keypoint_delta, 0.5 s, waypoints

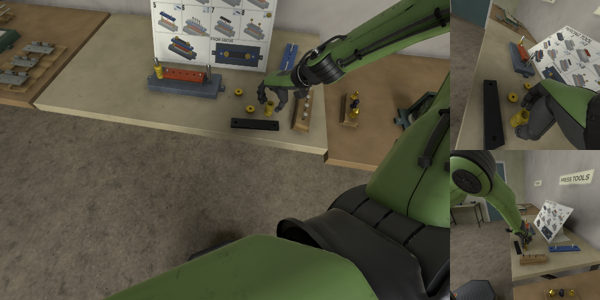R 144 493 464, 0 100 0, -69 0 72, 39, tips 15 20 124, 23 73 125, 7 74 125, -10 40 66. Base. Camera 540, 0 86 51, 100 0 0

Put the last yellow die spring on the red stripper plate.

R500500500490500510510500490t500507500i500493500m500491500r500500500
